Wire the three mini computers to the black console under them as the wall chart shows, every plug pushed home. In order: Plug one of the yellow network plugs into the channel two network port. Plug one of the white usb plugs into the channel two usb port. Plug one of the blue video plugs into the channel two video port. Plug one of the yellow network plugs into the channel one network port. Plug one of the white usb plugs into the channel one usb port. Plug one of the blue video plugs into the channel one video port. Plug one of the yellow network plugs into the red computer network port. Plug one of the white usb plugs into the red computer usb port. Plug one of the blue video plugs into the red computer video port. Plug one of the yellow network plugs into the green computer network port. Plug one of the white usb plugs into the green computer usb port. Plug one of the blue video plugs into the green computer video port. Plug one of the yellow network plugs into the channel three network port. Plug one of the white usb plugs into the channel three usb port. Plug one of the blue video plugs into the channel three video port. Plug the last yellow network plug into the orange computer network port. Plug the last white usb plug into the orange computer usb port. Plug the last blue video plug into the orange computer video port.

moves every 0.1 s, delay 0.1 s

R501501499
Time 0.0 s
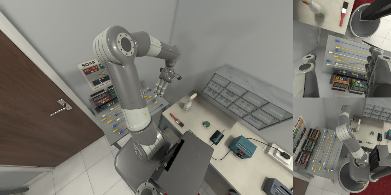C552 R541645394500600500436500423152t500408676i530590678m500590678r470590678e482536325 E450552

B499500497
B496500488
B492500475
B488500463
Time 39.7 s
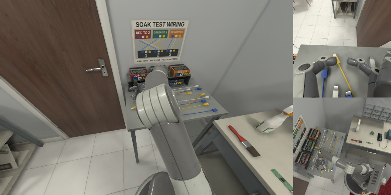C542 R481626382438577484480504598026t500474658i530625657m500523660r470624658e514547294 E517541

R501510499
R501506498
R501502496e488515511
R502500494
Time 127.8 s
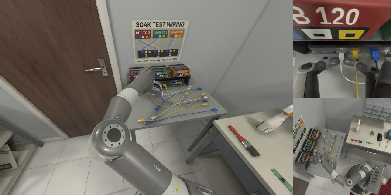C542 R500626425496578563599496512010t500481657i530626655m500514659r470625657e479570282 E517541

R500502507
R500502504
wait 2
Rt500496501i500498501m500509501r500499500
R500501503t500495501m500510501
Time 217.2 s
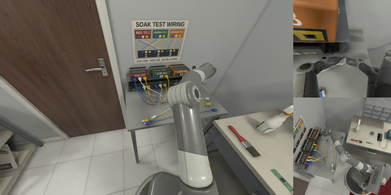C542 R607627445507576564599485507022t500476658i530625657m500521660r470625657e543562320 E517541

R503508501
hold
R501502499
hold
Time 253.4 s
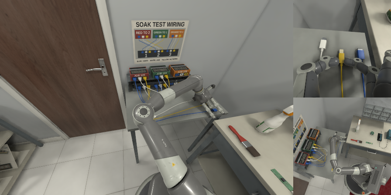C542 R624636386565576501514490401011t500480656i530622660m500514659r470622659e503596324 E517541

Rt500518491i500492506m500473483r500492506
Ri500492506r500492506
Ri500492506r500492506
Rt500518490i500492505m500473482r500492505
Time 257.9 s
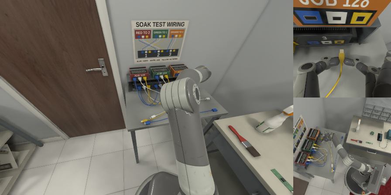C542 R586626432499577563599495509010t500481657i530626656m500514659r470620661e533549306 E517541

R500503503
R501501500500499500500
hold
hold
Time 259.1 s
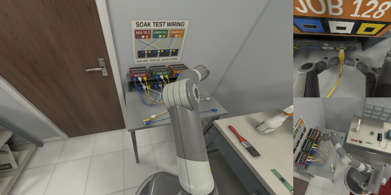C542 R584627438495577563599495515010t500481657i530626656m500514659r470620661e536553311 E517541

R500500502
R501501501
R501501501
hold
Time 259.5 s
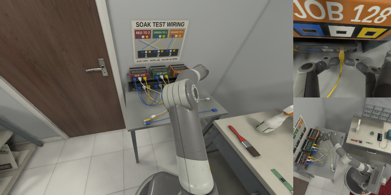C542 R584627440495577563599495515010t500481657i530626656m500514659r470620661e536554312 E517541

hold
R500501502
R500501504
R500501505
R500502506
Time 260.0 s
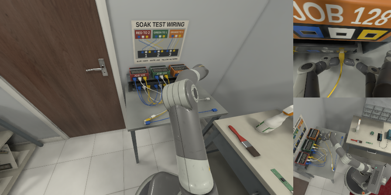C542 R584627440495577563599495515010t500481657i530626656m500514659r470620661e536555313 E517541

R499502507
R500502506
hold
hold
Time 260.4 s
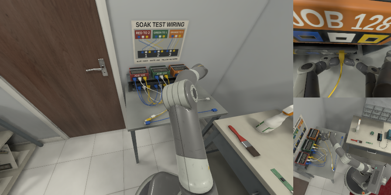C542 R584627442494577563599495515010t500481657i530626656m500514659r470620661e536556314 E517541

Rt500517490m500474483
Rt500508496m500486493r500503497
R501502502t500499500m500499500r500501500
R501501501t500498500m500501500
R501501500t500497500m500503500r500501499
R501501498t500496500m500503500
Rm500503500
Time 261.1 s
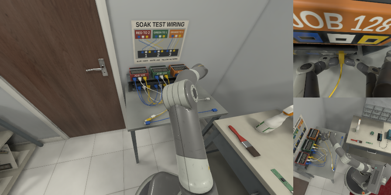C542 R584627442494577563599495515015t500479657i530626656m500517659r470621661e536556313 E517541

Rt500498500
Rm500502500r500499501
Rt500500501i500499501r500502498
Rm500502501r500503497
hold
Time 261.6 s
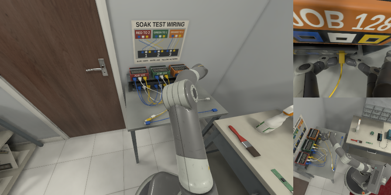C542 R584627442495577563599495515021t500476657i530626656m500520660r470621660e536555313 E517541

Rr500503498
hold
R502500497
hold
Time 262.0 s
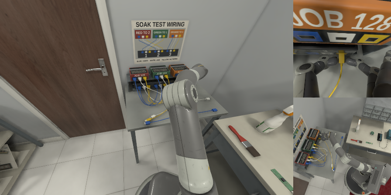C542 R584627442495577563599495515021t500476658i530625657m500521660r470625657e536555313 E517541

hold
R501500499
hold
R501499498
R501497497
R502493496500501501500
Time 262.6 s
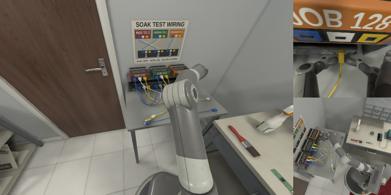C542 R584627442495577563599495515021t500476658i530625657m500521660r470625657e536555313 E517541

R502490494500502501500
R503487491500504500500
R505486488500508499500
R508488485500512499500
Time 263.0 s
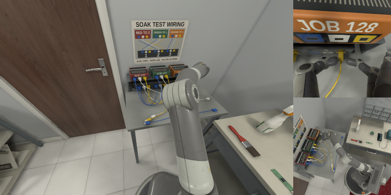C542 R584622440496577563599496511021t500476658i530625657m500521660r470625657e535553311 E517541

R509491483500515500500
R512493483500516499500
R514495483500517499500
R515497483500517499500e468521508
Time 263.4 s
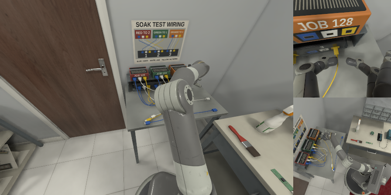C542 R589618433511577563599495490021t500476658i530625657m500521660r470625657e527551306 E517541

R515498484500517499500
R515499484500517499500
R516499484500517499500
R517500484499517499500
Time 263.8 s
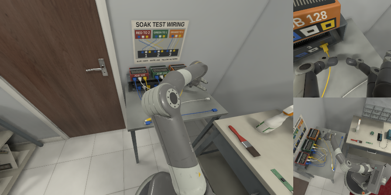C542 R595617426527577558593494464021t500476658i530625657m500521660r470625657e517555305 E517541

R517501485499517499500
R517501486500517499500
R516501486500517499500
R516501485499517499500
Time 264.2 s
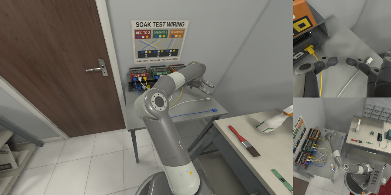C542 R603617419542577548580493441021t500476658i530625657m500521660r470625657e510563309 E517541

R517502485499517499500
R518503486499517499500
R518504486499517499500
R517505486500517499500
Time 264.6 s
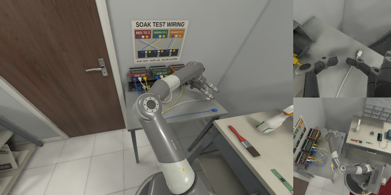C542 R610617413554577535562492422021t500476658i530625657m500521660r470625657e507573315 E517541

R517505486500517500500
R517506487499517500500
R517509487499517500500
R515510488499517499500
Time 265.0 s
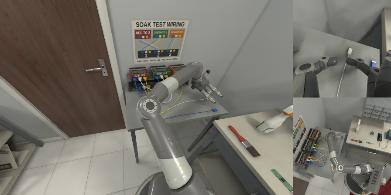C542 R618620407562576519538491408021t500476658i530625657m500521660r470625657e509582322 E517541

R513512489499516499500
R511513491499515500500
R508512493500513500500
R505510495500509500500
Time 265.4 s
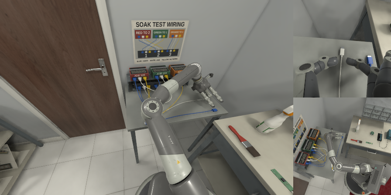C542 R624625402565576500511490401021t500476658i530625657m500521660r470625657e515593329 E517541

R503507497499505500500
R502503498500503501500
hold
R501501498500500500500
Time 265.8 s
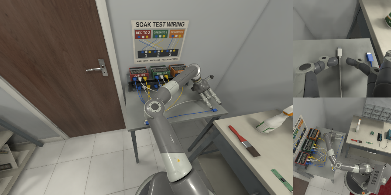C542 R625628401565576495504490401021t500476658i530625657m500521660r470625657e517595330 E517541

hold
hold
hold
R504502499t500498500m500503500
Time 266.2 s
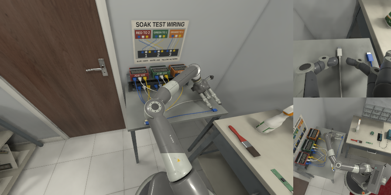C542 R625628401565576494504490401021t500476658i530625657m500521660r470625657e517595330 E517541

R508505500500499500500
R513510501500498500500
R516513501500498500500e508514507
R513513500500498501500e506515506
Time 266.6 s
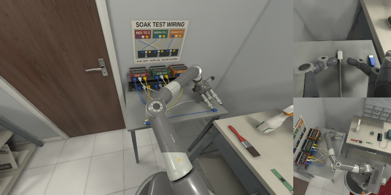C542 R629631402565576495505489401026t500475658i530625657m500524660r470625657e519596331 E517541

R507512500
R502510499
R501510499
R501508499
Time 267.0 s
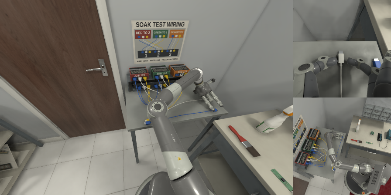C542 R631635402565576496507489401026t500475658i530625657m500524660r470627655e521598333 E517541

R501506498r500497503
R501505498r500496504
hold
Rr500496503
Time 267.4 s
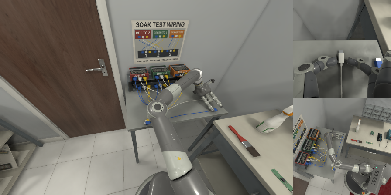C542 R631636402565576495506488401026t500475657i530625657m500524660r470629653e521599333 E517541

Rt500499502r500496504
Rt500503502m500495500r500494505
R502505499t500504501r500496504
Rm500495500r500496503
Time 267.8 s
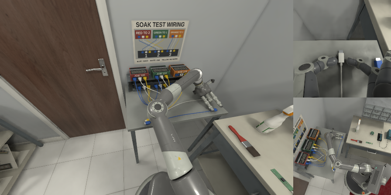C542 R631636402565576495506488401021t500477657i530625657m500520660r470627654e521599333 E517541

Rt500503501m500495500
Rt500503501m500495500r500497503
Rm500495500
Rt500499500m500499499
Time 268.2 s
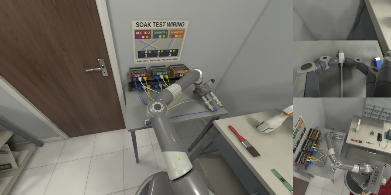C542 R631636402565576496507489401014t500479658i530625657m500516661r470628654e521599333 E517541

Rt500505497i500497502m500488493r500494505
Rt500512493i500494505m500478486r500491508
Rt500518490i500493506m500471480r500493507
Ri500492506r500493506
